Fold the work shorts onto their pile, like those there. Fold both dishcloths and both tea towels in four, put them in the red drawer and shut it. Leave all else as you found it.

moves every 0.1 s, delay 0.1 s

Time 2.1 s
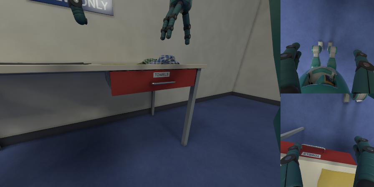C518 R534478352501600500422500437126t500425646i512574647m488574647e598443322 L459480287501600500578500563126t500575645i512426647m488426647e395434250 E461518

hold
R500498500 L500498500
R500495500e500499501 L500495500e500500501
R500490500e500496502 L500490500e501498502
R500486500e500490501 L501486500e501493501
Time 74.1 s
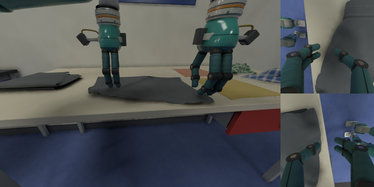C526 R541524314500600500500500400034t500474646i512525647m488525646e607479285 L478523326500600500490500600033t500526646i512475647m488476646e410476297 E500526

R495490520e491485509 L494491514
R494491523e491483509 L493491517
R495492524 L493492518
R496494520 L494495515
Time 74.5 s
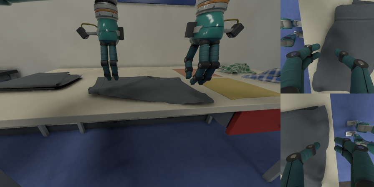C526 R539520323500600500500500400034t500474646i512525647m488525646e603473290 L475519333500600500490500600033t500526646i512475647m488476646e411474298 E500526

R497497513 L496497511
R498498507 L498498506500500500500
hold
hold
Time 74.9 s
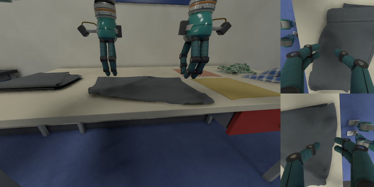C526 R537518328500600500500500400034t500474646i512525647m488525646e600472291 L474518337500600500490500600033t500526646i512475647m488476646e411473298 E500526

hold
R498501509 L495501507
R495501520500499500500 L490501514
R492502529500498500500 L484502521501500500500
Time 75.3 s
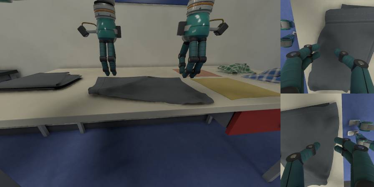C526 R537518331500600500501500400034t500474646i512525647m488525646e600472292 L472518339500600500490500600033t500526646i512475647m488476646e411473298 E500526

R490503535500498500500 L481504526
R490506536500498500500 L481507526501500500500
R491508534501497500500 L483508525502500500500
R492509531501497500500 L484510523
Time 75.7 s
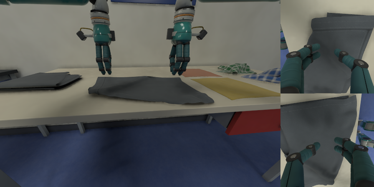C526 R532521348500600500505499400034t500474646i512525647m488525646e586472298 L464521351500600502490498600033t500526646i512475647m488476646e411472298 E500526

R493510528501498500500 L486511521
R494513525501498500500 L488512519502500501500
R495513522501498500500 L490513517
R496514519501498500500 L492515515502500500500
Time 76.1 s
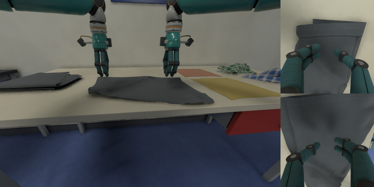C526 R530525358500600500508500400034t500474646i512525647m488525646e578473301 L459525359499600503490497599033t500526646i512475647m488476646e413473298 E500526

R496517517501498500500 L493516514
R497520514 L494519512
R498523511 L496521510
R500521507 L498518506
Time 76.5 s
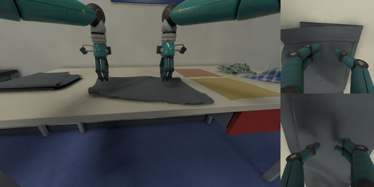C526 R528533365500600500510500400034t500474646i512525647m488525646e570475302 L456533365500600504490496599033t500526646i512475647m488476646e416476299 E500526

R500515504 L500513503
R500508501 L500507501
R500502500500499500500
R500500500 Li500501500
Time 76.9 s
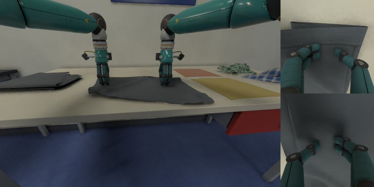C526 R529539366500600500510500401034t500474646i512525647m488525646e566478302 L455538366500600505490495599033t500526646i512475647m488476646e418478299 E500526

hold
hold
hold
R500500502i500499500 L499501503
R499501504 L499501506
